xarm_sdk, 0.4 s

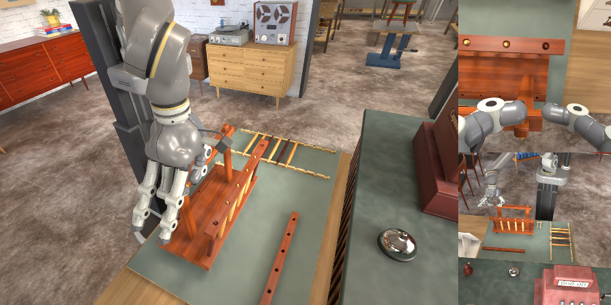R 583 -358 1127, 1 0 -100, 13 -99 1, 15, tips 0 -20 158, 30 122 159, 0 18 160, -30 122 159. Base. Camera 856 -586 1500, -45 63 -64, 83 55 -5
arm.set_servo_cartesian([582.7, -358.1, 1127.2, 179.7, -0.4, 7.4])
arm.set_gripper_position(82)
arm.move_thumb(0.0, -20.3, 157.8)
arm.move_index(30.3, 121.9, 159.5)
arm.move_middle(0.0, 17.7, 160.1)
arm.move_ring(-30.3, 122.1, 159.3)
base.move(0.0, 0.0, 0.0)

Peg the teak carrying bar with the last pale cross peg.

arm.set_servo_cartesian([515.4, -311.2, 1158.6, 178.4, 7.1, 15.2])
arm.set_gripper_position(83)
arm.move_thumb(0.0, -20.1, 157.9)
arm.move_index(30.3, 125.8, 155.6)
arm.move_middle(0.0, 17.4, 160.0)
arm.move_ring(-30.3, 126.0, 155.4)
base.move(-0.1, 0.0, 0.0)
